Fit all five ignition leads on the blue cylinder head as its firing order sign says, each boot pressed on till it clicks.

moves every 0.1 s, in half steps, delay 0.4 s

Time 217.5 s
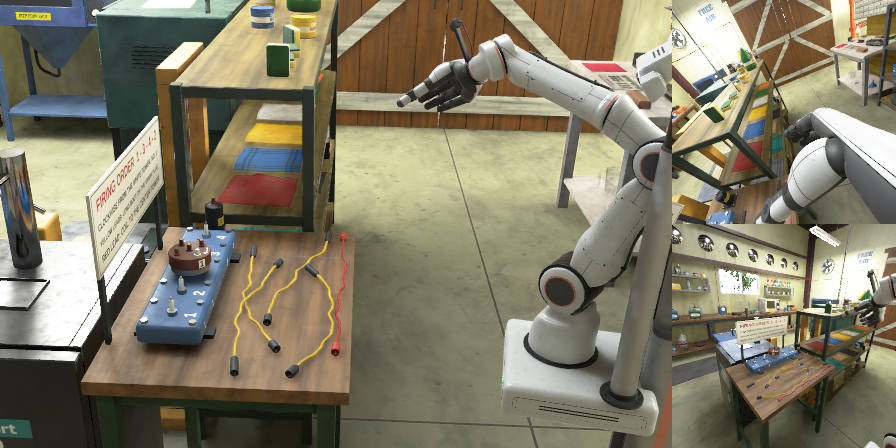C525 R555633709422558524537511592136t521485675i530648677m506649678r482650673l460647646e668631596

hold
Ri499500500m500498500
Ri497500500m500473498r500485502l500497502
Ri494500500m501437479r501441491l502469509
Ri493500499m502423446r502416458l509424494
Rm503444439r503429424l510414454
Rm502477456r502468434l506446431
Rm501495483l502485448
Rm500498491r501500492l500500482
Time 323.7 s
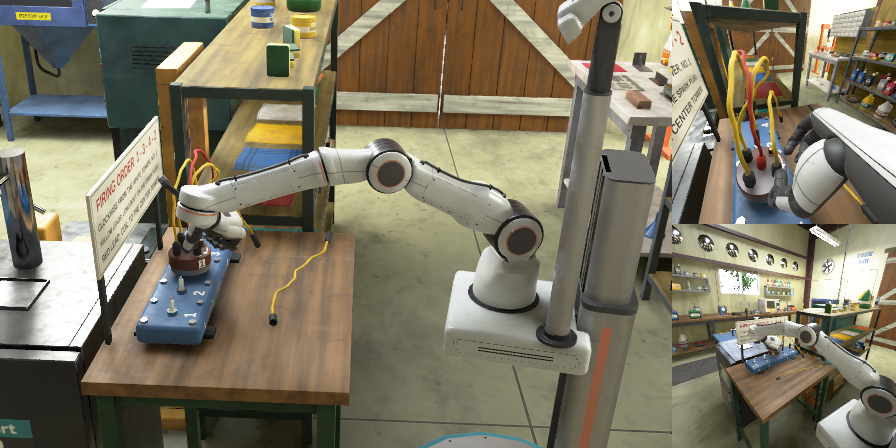C525 R426717669459584535560496580016t525540654i524593656m509562605r486557592l469556584e536648634

R555496563504466497500
R554502573504466497500
R550510585502466496500
R546514594501466498500
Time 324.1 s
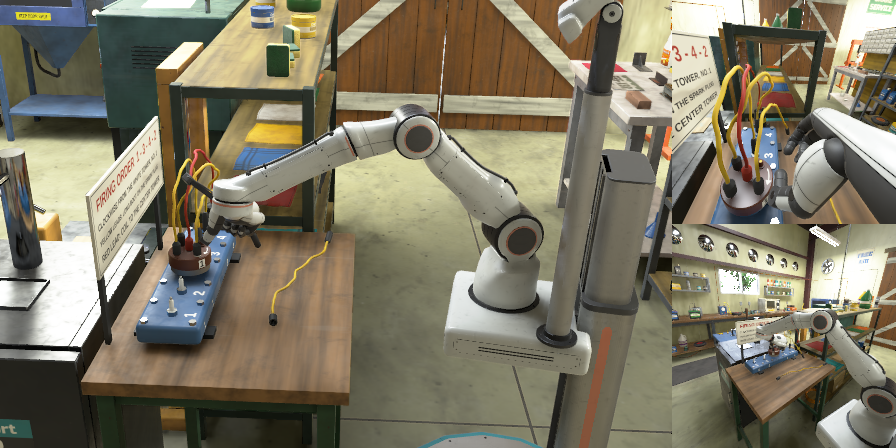C525 R435713674455584530538488592016t525540654i524593656m509562605r486557594l470555584e551629637

R540518600501466498500
R534520603501466498500
R525522603502466496500
R521524599502466496500
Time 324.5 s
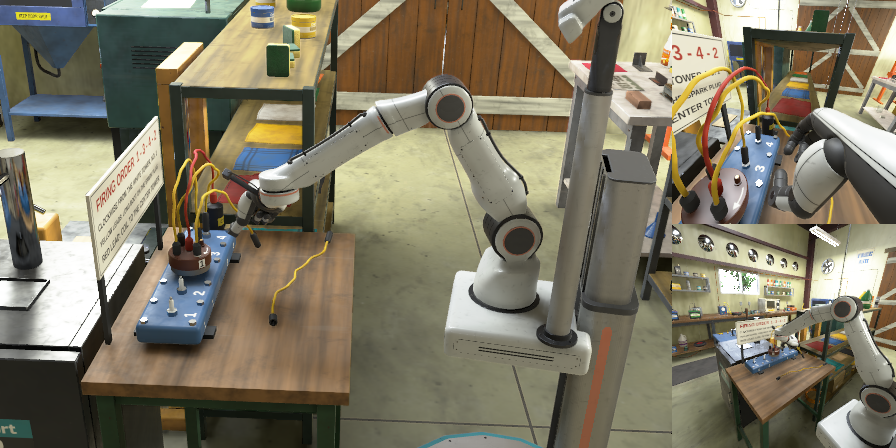C525 R445713689450584519512485598016t525540654i524593656m509562605r486557594l470555584e568616646

R514524591501468494500
R509524586502468492500
R505522577502468492500
R502520569503468490500
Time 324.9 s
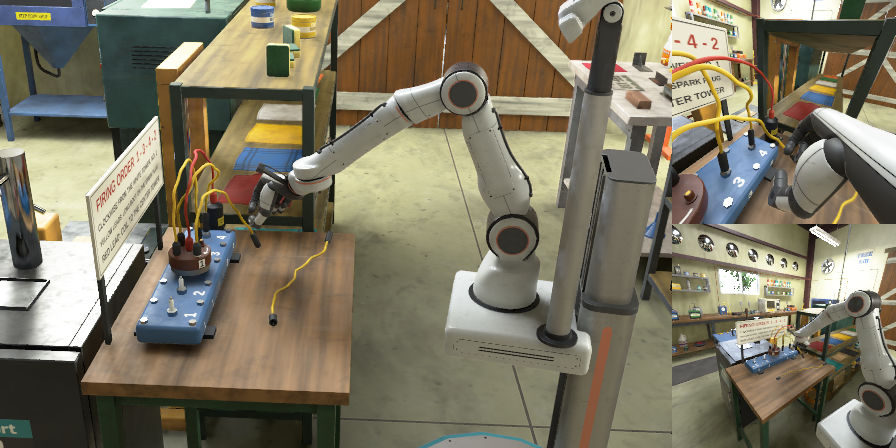C525 R452718710448585505484485598016t525540654i524593656m509562605r486557594l470555584e577612655

R497518562506468489500
R494516555506468489500
R493514548506468489500
R493512544506470488500
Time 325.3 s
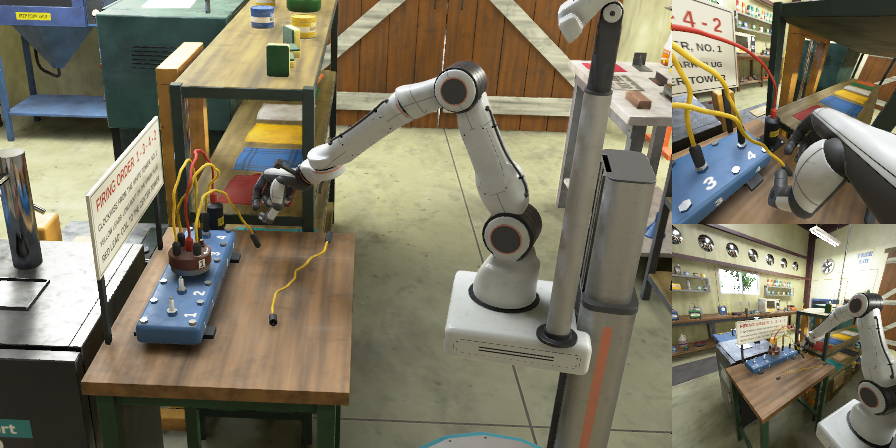C525 R455724726454588491459487590016t525540654i524593656m509562605r486557594l470555584e576614665

R492512537507470486500
R491514529507470486500
R492516528507472486500
R494520524507472486500
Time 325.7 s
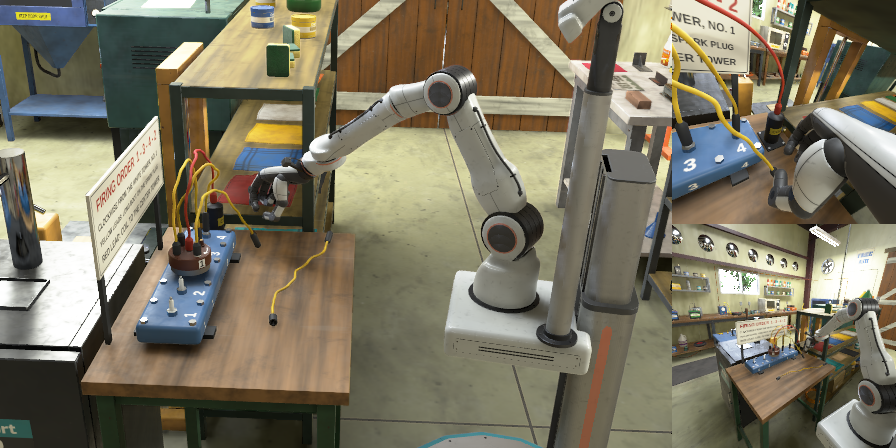C525 R455730738465592483436490576016t525540654i524593656m509562605r486557594l470555584e572619675

R496522521506478488500
R499524515503486490500
R501514507
hold
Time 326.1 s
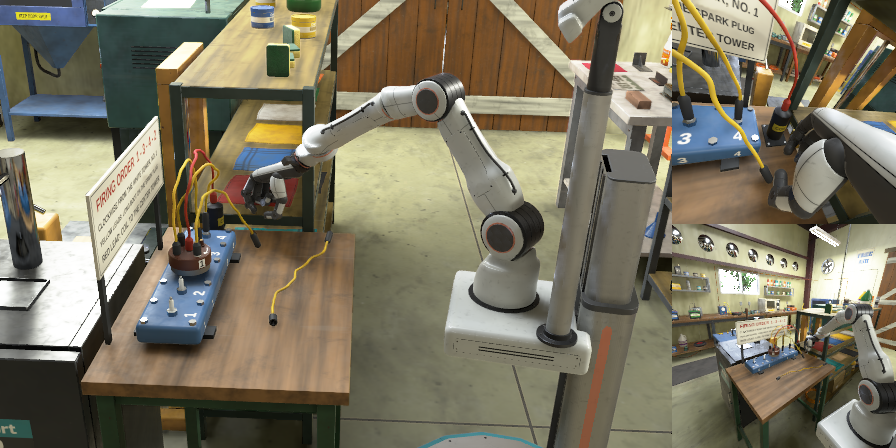C525 R454734745481596482419495559016t525540654i524593656m509562605r486557594l470555584e566626683

R501496498
R501498498502500501500
hold
R501500498
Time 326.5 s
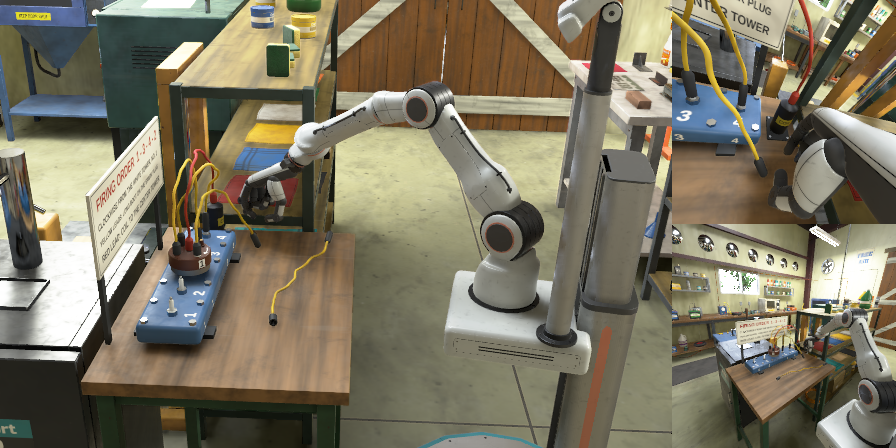C525 R454739748491598482412501548016t525540654i524593656m509562605r486557594l470555584e562632688

R499512493504500497500
R498526487506500497500
R494538481509502496500
R491542477511502497500
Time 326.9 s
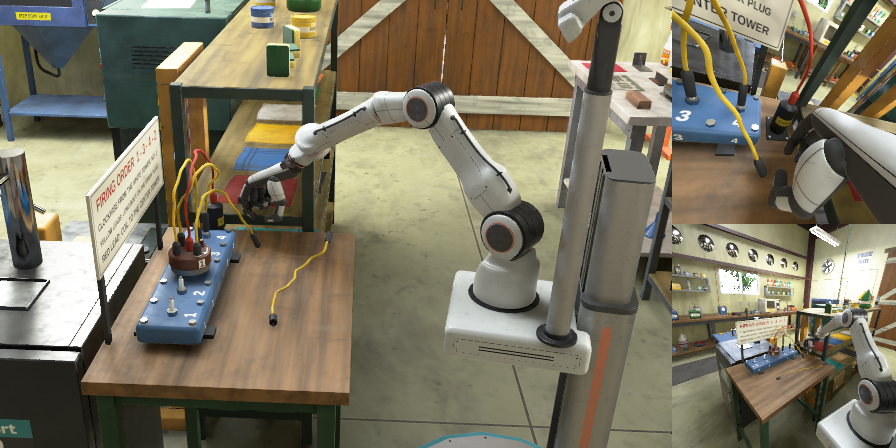C525 R454739748491598483412500548016t525540654i524593656m509562605r486557594l470555584e562632688

R491540475
R491530477503500499500
R494520481
R494512486
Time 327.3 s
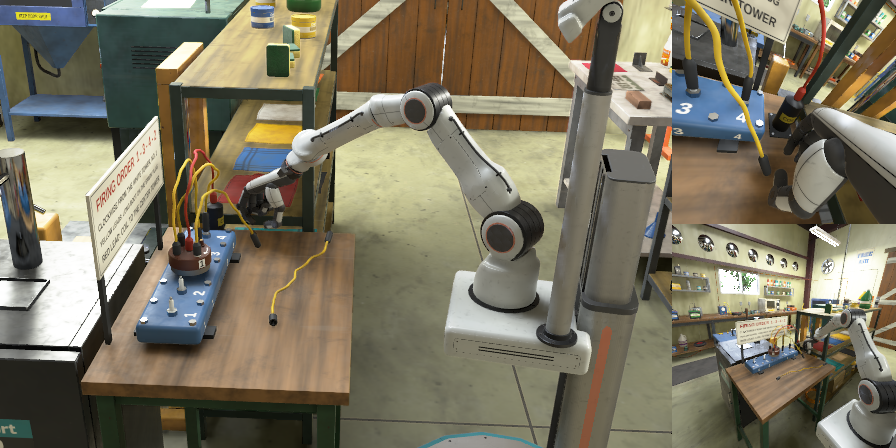C525 R453744746493599487413500549016t525540654i524593656m509562605r486557594l470555584e560632687

hold
hold
hold
hold
